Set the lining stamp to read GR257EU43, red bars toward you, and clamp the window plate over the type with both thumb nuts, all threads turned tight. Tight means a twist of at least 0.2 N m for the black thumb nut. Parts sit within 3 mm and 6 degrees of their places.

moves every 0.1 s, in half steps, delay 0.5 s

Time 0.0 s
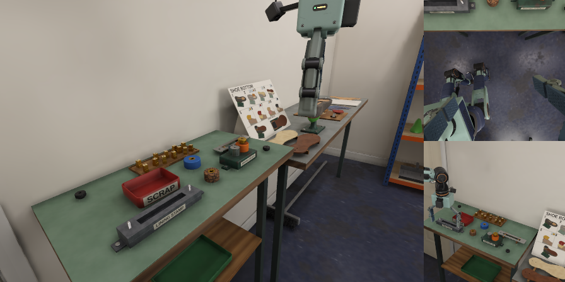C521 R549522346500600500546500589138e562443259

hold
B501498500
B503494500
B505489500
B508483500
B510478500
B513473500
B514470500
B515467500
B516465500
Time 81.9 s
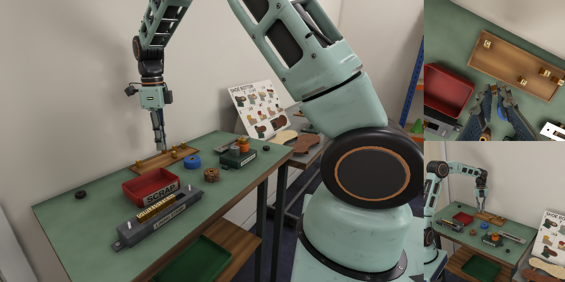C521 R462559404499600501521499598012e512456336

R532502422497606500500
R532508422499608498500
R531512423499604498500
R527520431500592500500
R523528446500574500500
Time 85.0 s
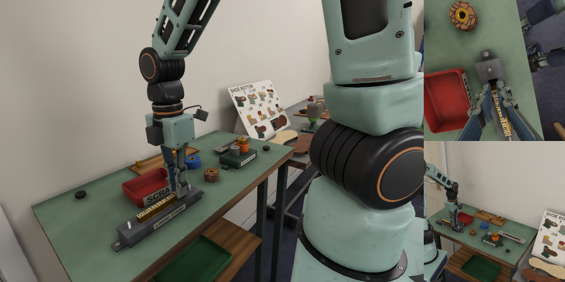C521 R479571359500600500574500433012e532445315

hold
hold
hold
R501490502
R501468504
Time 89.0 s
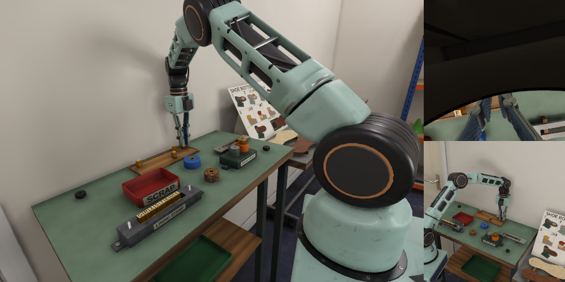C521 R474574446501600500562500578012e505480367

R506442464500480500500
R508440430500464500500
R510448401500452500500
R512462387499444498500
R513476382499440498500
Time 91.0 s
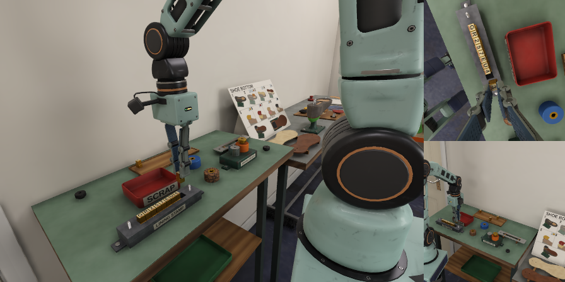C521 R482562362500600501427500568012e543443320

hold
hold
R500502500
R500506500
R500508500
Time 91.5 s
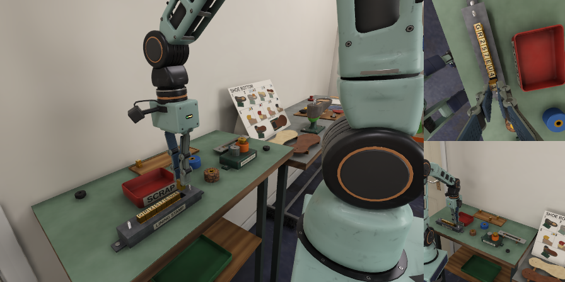C521 R482564362501600500426500567012e541444321

R500508500
R499510498
R499510498
R500510500
R500510500
R500510500
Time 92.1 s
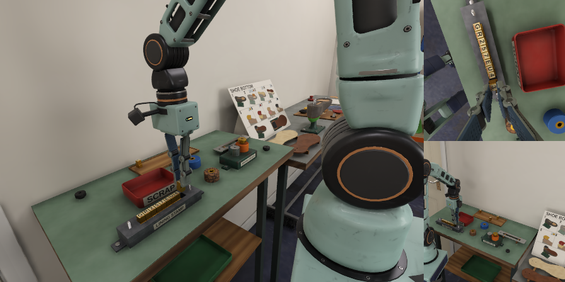C521 R482565362501600500426500567012e540444321

R500510500
R500510500
R499510498
R499510498
R500508500
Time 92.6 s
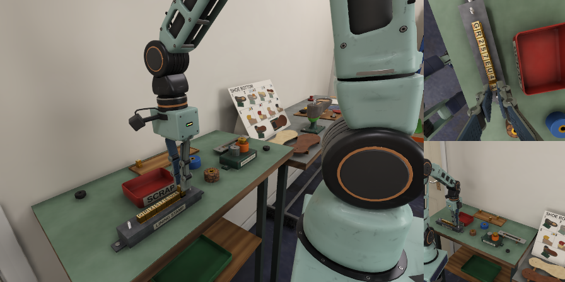C521 R482568361501600500426500567012e539444322

R500506500
hold
hold
hold
R500500500500500500510
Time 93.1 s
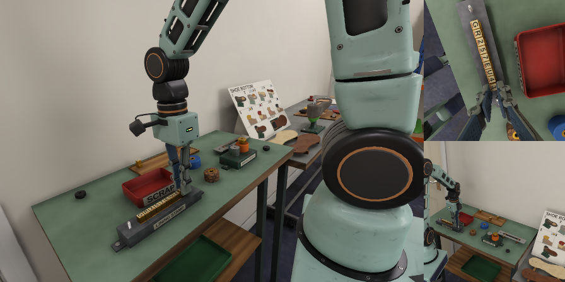C521 R482571361501600500426500567012e537445323

hold
hold
hold
R500488500
R501468502
R508448514
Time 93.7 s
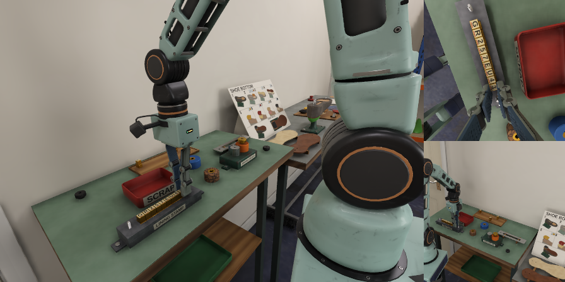C521 R482572361501600500426500567018e537445323

R517434537
R527434564500500500534
R537448585
R543462600
R546474605
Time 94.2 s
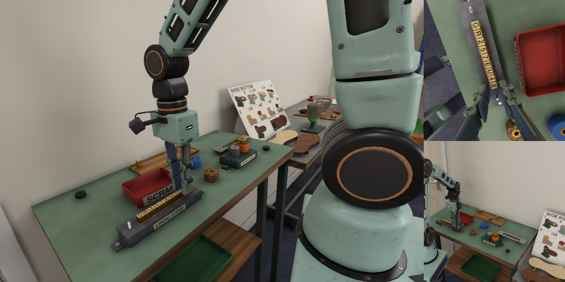C521 R482567361501600500426500567022e541444321

R548482606500502500500
R545490603
R545496606
R545500606
R545504606
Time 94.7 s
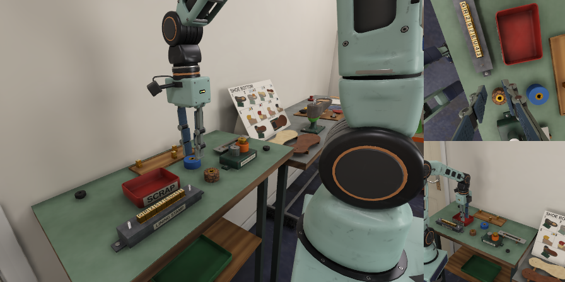C521 R490553379500600500426500567040e544444322

R546510605e466528562
R548518606
R544524602
R543532600
R540542597
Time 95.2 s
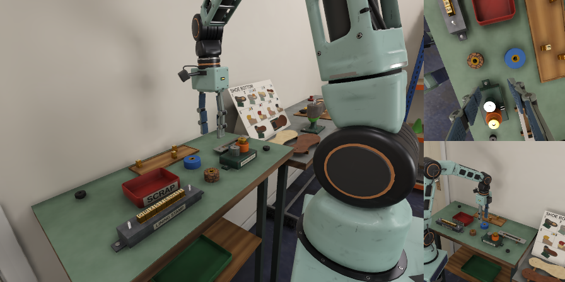C521 R505550411500600499426501568056e535448338

R533550580
R523554555503502500500
R512550531
R504538512
R500524503
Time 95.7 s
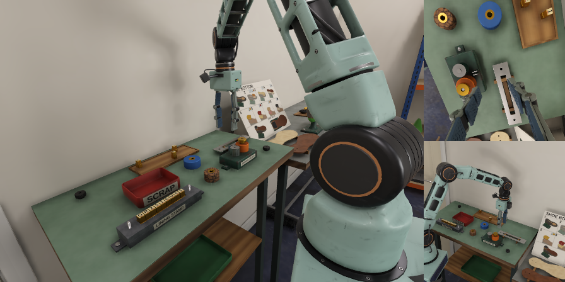C521 R518557440500600499426501568056e529460360

R500510500
hold
hold
hold
R500510500
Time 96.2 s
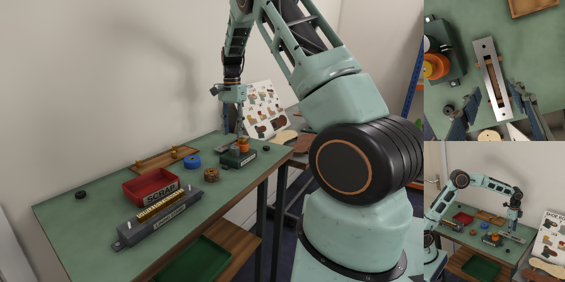C521 R523569450500600499427501568056e528467369

R500520500
R500524500
R500522500
R499516498
R498510501
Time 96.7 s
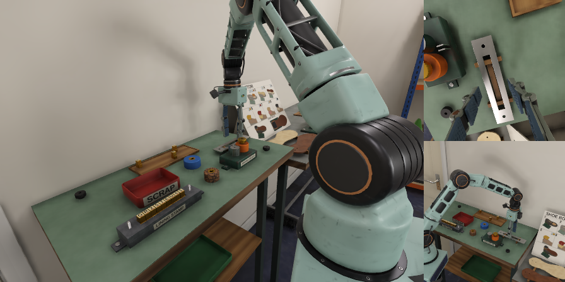C521 R523570450500600500427500568056e528467369

hold
R500502500
R500500500500500500460
R500498500500500500460
R500500500500500500460
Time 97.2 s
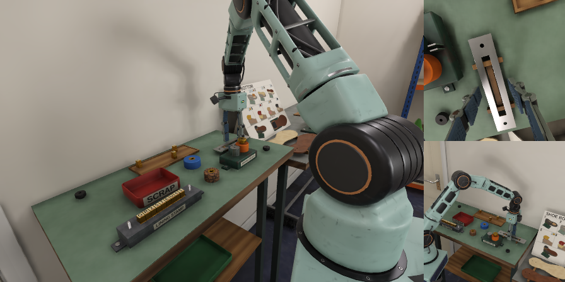C521 R523576450500600500427500568056e528469371

R500500500500500500460
R500500500500500500490
R500500500500500500490
R500496500500500500490
R500480500
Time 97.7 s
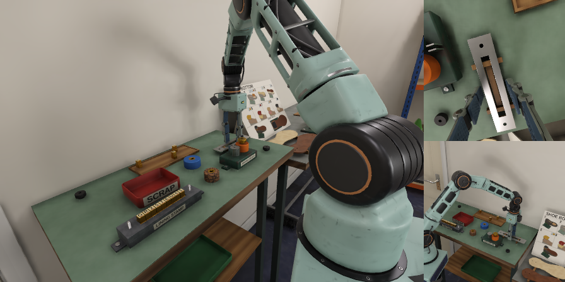C521 R523576450500600500427500568041e528469371

R499458498
R499440496
R495430489e500476473
R484426467
R472428444
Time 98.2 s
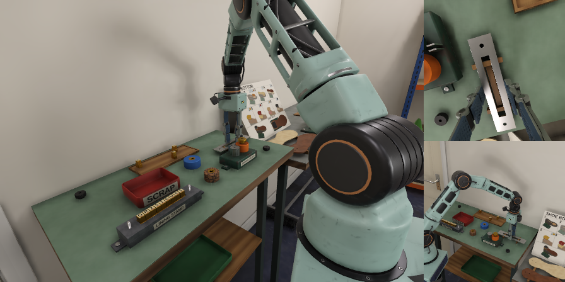C521 R523575450500600500427500568041e528468371

R466438426
R462452417
R458464412
R456470408
R456476408
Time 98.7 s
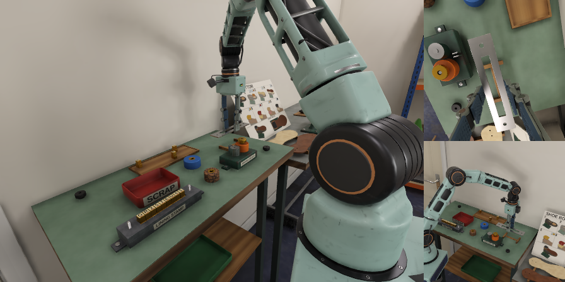C521 R520558446500600500427500568041e529462364

R454482410497498500500
R452488406
R455490407
R456494408
R456498408
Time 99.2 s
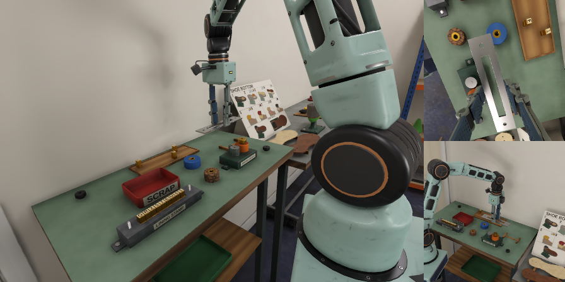C521 R507546420500600501427500568041e534449340

R455502407
R455504407
R455508407
R455514407
R455520411
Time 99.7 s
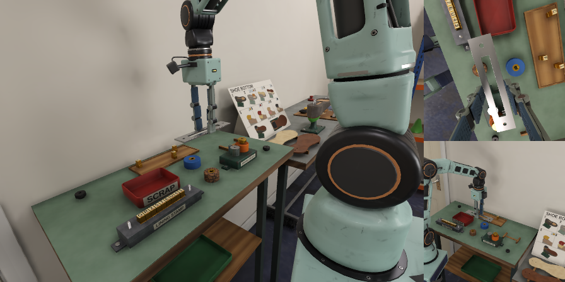C521 R496544397500600501427500568041e540445328

R457526413498498501500
R458534415
R462544421
R471552440
R479554458
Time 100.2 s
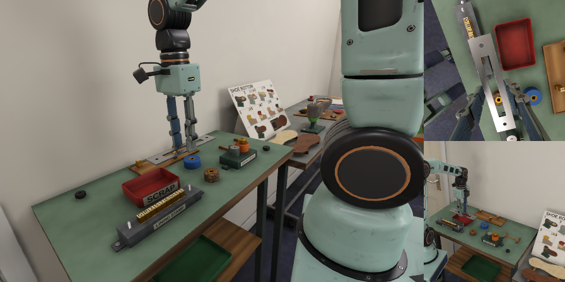C521 R483547371501600501426500568041e545443320

R489544478
R497530492
R500514500
hold
hold
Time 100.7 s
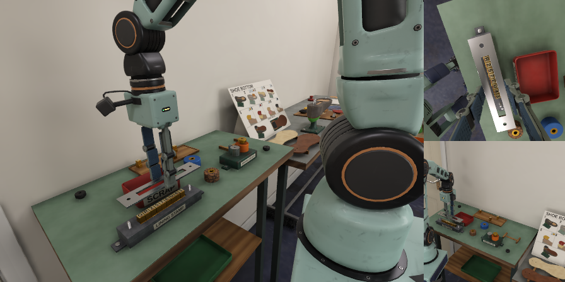C521 R472561351500600500426500567041e539444319

hold
R500502500
R500506500
R500508500
R500508500
R500508500
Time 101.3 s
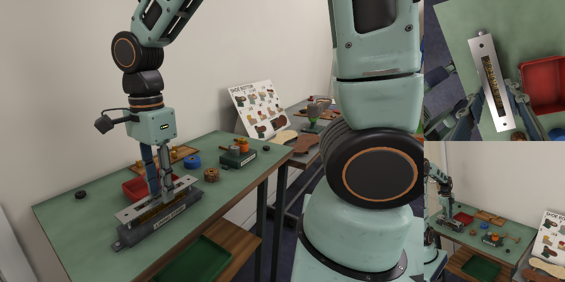C521 R471565350500600500426500567041e537444320

R500508500
R500510500
R500510500
R500510500
R500510500
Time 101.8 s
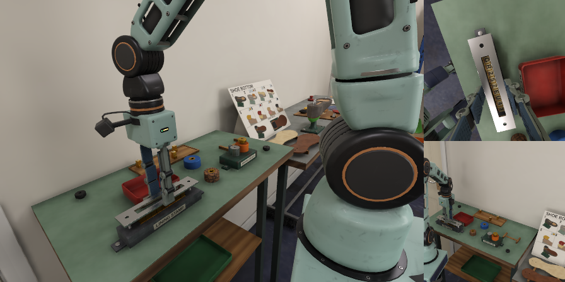C521 R471567350500600500426500567041e536445320

R500508500
R500508500
R500506500
hold
R500500500
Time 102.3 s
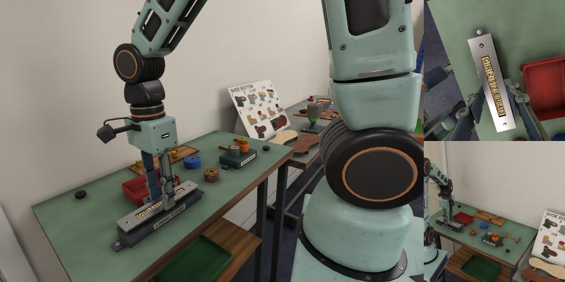C521 R471570350500600500426500567041e534445321

hold
hold
R500500500500500500510
hold
hold
hold
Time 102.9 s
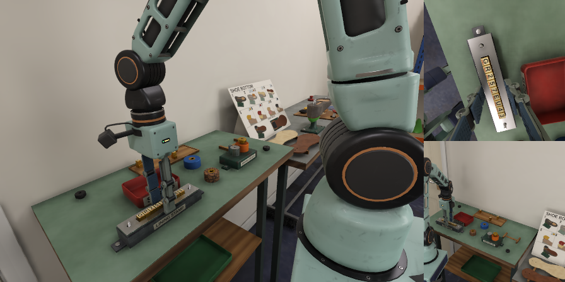C521 R471572350500600500426500567041e533445322

R503490500
R503470500
R506450505
R516436518500502500500
R533434538500504500487
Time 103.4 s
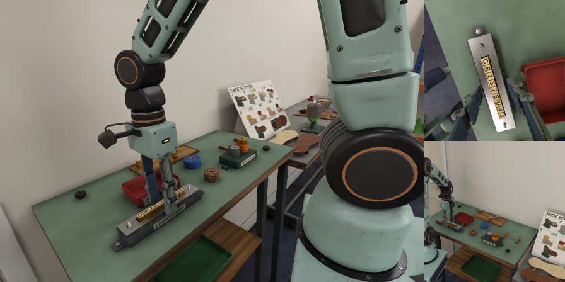C521 R471572350500600500426500567051e532445322

R555444559500506500500
R570456576499508498500
R573470580500508497500
R573478583502508499500
R575484584502508499500
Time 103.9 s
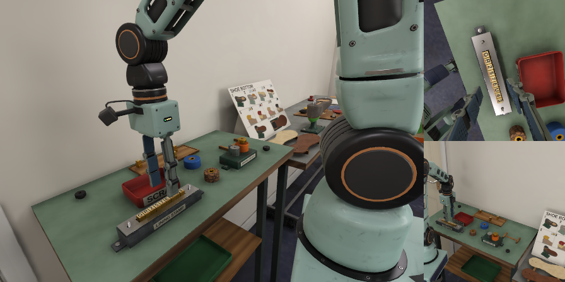C521 R475558354500600500427500568050e542443319

R579490586502508499500
R578496584500508497500
R578498584500510497500
R577500585502510499500
R577504585502508499500
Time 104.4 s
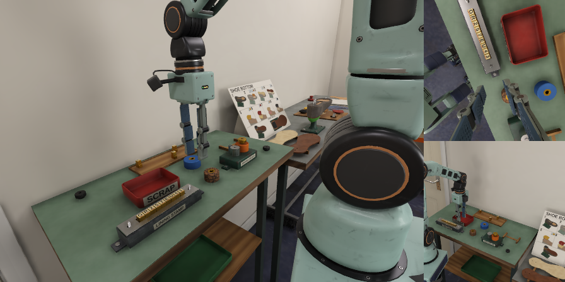C521 R494550373500600500432500573038e550443317

R577510585502508499500
R577514585502508499500
R577516582502508499500
R575522584502508499500
R574528582502508499500e469526570
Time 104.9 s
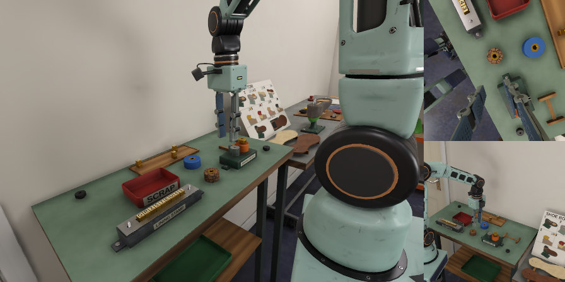C521 R518549398500600500438500579038e547443324

R572536579502508499500e472530574
R570544576502508499500e482534577
R556550560503506500500e492534570
R539556543503504500500
R522550526
